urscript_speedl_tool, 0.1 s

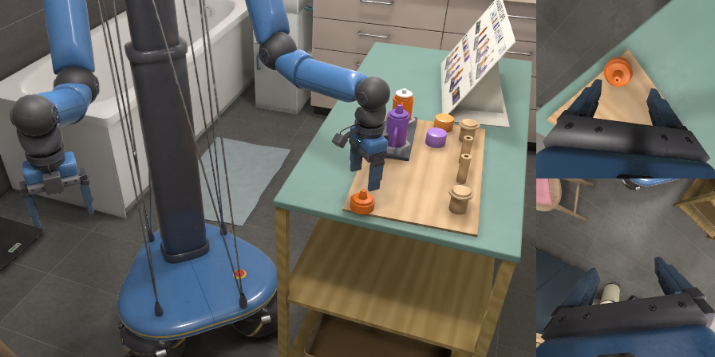R -431 705 888, 0 100 0, 93 0 37, 94. L 219 796 1125, 0 100 1, -37 -1 93, 78. Base. Camera 886, -1 58 82, 100 2 0

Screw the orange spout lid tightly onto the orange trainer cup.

speedl(in_tool([0.000, 0.000, 0.000, 0.00, 0.00, 0.00]), a=5) # right
rq_move(0) # right
speedl(in_tool([0.030, -0.042, 0.023, 0.00, 0.01, -0.15]), a=5) # left
rq_move(43) # left
set_base([0.000, 0.000, 0.00])
